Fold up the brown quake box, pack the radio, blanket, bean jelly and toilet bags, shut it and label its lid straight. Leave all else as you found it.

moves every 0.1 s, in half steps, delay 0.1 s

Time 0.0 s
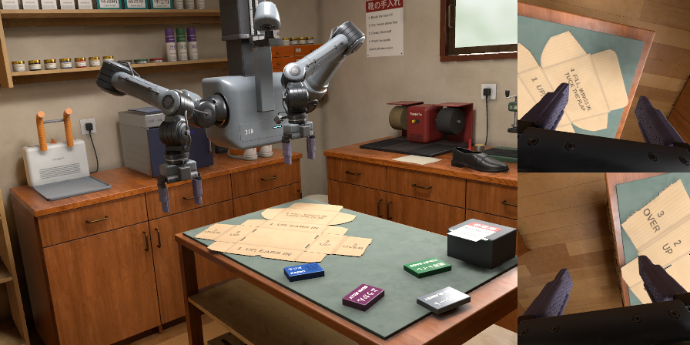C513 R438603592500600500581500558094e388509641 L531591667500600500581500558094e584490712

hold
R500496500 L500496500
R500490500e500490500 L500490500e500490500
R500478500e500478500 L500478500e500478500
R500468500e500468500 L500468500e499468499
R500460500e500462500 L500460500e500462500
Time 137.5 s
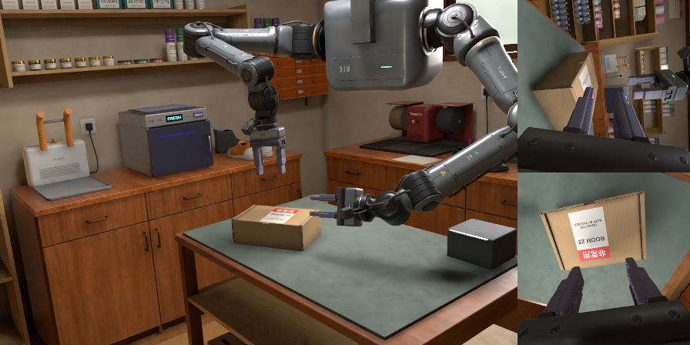C513 R504585601504600495411505544061e455484652 L529599562419508558511405529030e651549526

hold
hold
R500500500
hold
hold
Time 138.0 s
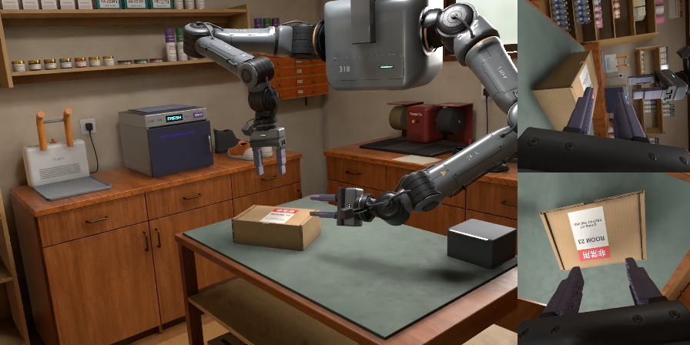C513 R504585601504600495411505544061e455485652 L529599562419508558511405529030e651549526

hold
hold
hold
hold
hold
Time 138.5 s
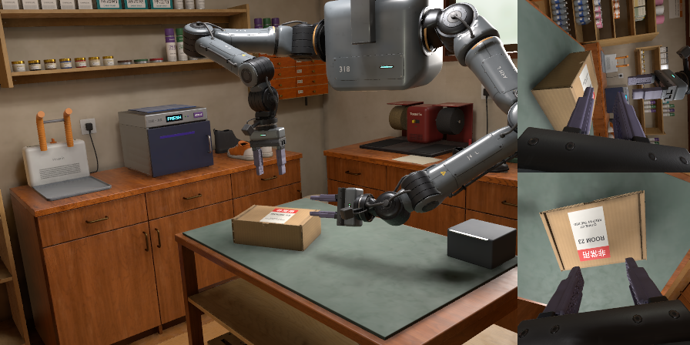C513 R504585601504600495411505544061e455485652 L529599562419508558511405529030e651549526

done
